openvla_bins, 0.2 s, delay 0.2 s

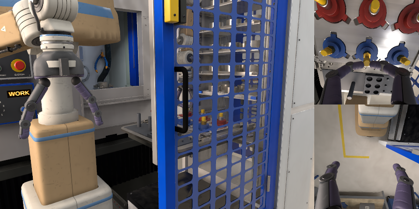R -190 42 485, 2 98 17, 81 -12 58, 126, tips 0 -74 146, 0 74 147. L 134 19 1122, 2 99 17, 72 10 -69, 11, tips 0 15 130, 0 -13 131. Base. Camera 304, -2 -98 -17

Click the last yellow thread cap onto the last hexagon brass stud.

128 128 128 128 128 128 255 128 128 128 128 128 128 128 129 127 128 128 128 0 128 128 128 128 128 128 128 128 128
